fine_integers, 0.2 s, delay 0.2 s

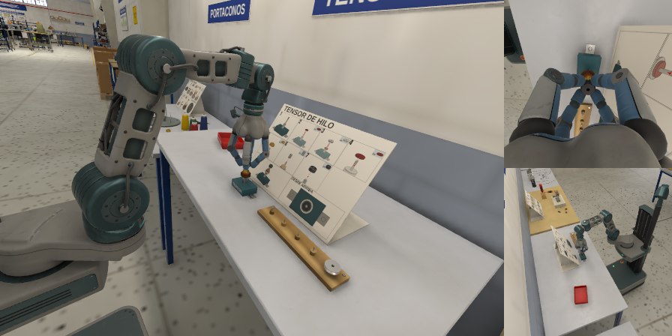R 586 -52 102, 0 0 -100, 69 -73 0, 20, tips 0 -20 156, 20 0 156, 0 20 156, -19 0 156. Base. Camera 141 -557 415, 61 66 -44, 77 -63 12
58555,-5231,10171,29169,11589,47,2044,0,-1994,15577,2000,0,15611,0,1950,15576,-1930,0,15629,0,0,0

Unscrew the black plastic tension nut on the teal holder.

58561,-5226,10265,21567,22817,-8,559,0,-870,15046,67,0,14572,0,133,14549,84,0,14506,0,0,-1
